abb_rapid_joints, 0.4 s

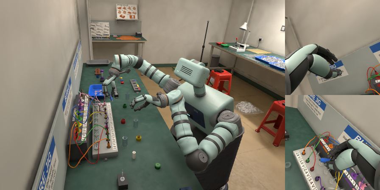R joints 136 88 -87 101 126 -75 64, 605 -216 258, -2 29 -96, 99 14 3, 5, tips 13 30 104, 20 48 105, 6 47 105. L joints 96 38 -35 128 49 -124 117, 586 26 306, 77 -28 -57, -62 -15 -77, 22, tips 12 -22 105, 20 -56 106, 6 -56 105. Torso joints 73. Base. Camera 956 679 747, -47 -76 -45, -86 51 5
T_ROB_R: MoveAbsJ [136.3,87.7,-86.6,101.0,125.6,-74.8,63.8], vmax, fine, tool0;
T_ROB_R: g_MoveTo 5.3;
T_ROB_R: Set_thumb [13.2,29.8,104.4];
T_ROB_R: Set_index [20.0,48.2,104.8];
T_ROB_R: Set_middle [5.6,47.2,105.3];
T_ROB_L: MoveAbsJ [95.9,38.1,-35.2,127.5,49.3,-124.4,117.3], vmax, fine, tool0;
T_ROB_L: g_MoveTo 21.6;
T_ROB_L: Set_thumb [12.4,-21.9,104.9];
T_ROB_L: Set_index [20.1,-56.0,105.5];
T_ROB_L: Set_middle [5.7,-56.1,105.2];
Set_torso [72.6];
Set_base [0.0,0.0,0.0];

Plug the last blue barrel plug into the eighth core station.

T_ROB_R: MoveAbsJ [127.0,102.0,-83.8,106.3,124.6,-69.8,27.0], vmax, fine, tool0;
T_ROB_R: g_MoveTo 0.0;
T_ROB_R: Set_thumb [13.1,41.6,100.6];
T_ROB_R: Set_index [18.6,43.5,103.2];
T_ROB_R: Set_middle [5.1,39.4,101.7];
T_ROB_L: MoveAbsJ [93.7,45.5,-26.0,127.6,73.8,-128.6,113.0], vmax, fine, tool0;
T_ROB_L: g_MoveTo 22.1;
T_ROB_L: Set_thumb [12.6,-21.5,104.9];
T_ROB_L: Set_middle [5.7,-56.2,105.2];
Set_torso [73.4];
